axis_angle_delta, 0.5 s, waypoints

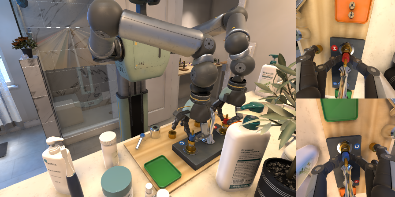R 559 -91 107, -6 1 -100, -100 0 6, 13, tips 0 -16 144, 23 78 145, 0 14 146, -23 78 145. L 560 108 108, -6 1 -100, 100 -1 -6, 13, tips 0 17 144, 23 -78 145, 0 -14 146, -23 -87 141. Base. Camera 863 -468 467, -77 48 -41, 53 85 -1

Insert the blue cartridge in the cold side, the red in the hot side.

right position: 0.0 0.0 -1.1; rotation: -0.75 0.66 0.01 0.6; gripper: 0.0; thumb: 0.0 1.4 -0.6; index: 0.0 0.0 0.0; middle: 0.0 -2.1 -1.0; ring: 0.0 0.0 0.0
left position: 0.0 0.0 -1.2; rotation: 0.25 -0.95 0.16 0.2; gripper: 0.0; thumb: 0.0 -1.1 -0.4; index: 0.0 0.0 0.0; middle: 0.0 1.7 -0.8; ring: 0.0 -0.2 -0.1
base: 0.0 0.0 0.0
